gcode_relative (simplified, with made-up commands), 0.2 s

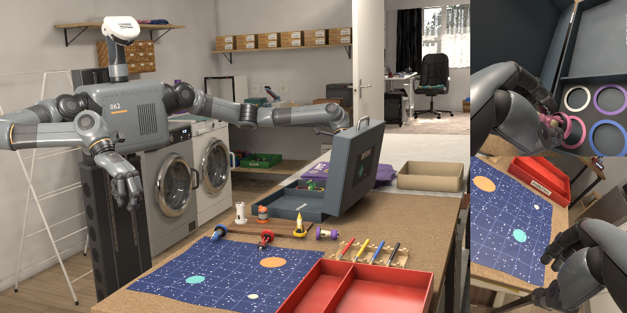R 562 -297 183, 1 -1 -100, 99 16 1, 34, tips 17 21 124, 26 72 125, 6 72 125, -13 40 67. L 517 607 81, 1 1 -100, -86 51 -1, 23, tips 17 -27 123, 25 -65 124, 6 -67 124, -14 -42 56. Base. Camera 1761 -885 546, -77 61 -19, 63 78 -5

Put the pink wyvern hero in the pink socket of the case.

T1 G91 G1 X0.0 Y0.0 Z0.0 A0.0 B0.0 C0.0 S34.1
T2 G91 G1 X-0.1 Y0.3 Z-3.1 A0.0 B0.0 C0.0 S8.4
